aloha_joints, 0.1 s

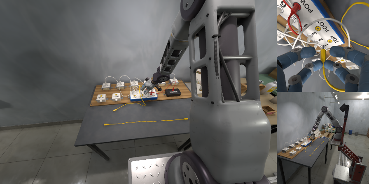R joints 2 38 120 -83 -22 -61, 792 76 166, 41 37 -84, -81 58 -14, 22, tips 18 -19 131, 18 19 130, -18 9 145, -18 -8 145. Torso joints 517. Base. Head -6 45. Camera 231 182 692, 71 -7 -70, -10 -100 0
[0.033, 0.657, 2.095, -1.450, -0.391, -1.066, 0.18, 0.018, -0.019, 0.131, 0.018, 0.019, 0.130, -0.018, 0.009, 0.145, -0.018, -0.008, 0.145, 0.517, 0.000, 0.000, 0.000, -0.100, 0.780]

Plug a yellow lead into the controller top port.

[0.014, 0.743, 2.032, -1.384, -0.517, -1.040, 0.18, 0.018, -0.019, 0.131, 0.018, 0.020, 0.131, -0.018, -0.009, 0.134, -0.018, 0.010, 0.134, 0.517, 0.000, 0.000, 0.000, -0.101, 0.780]
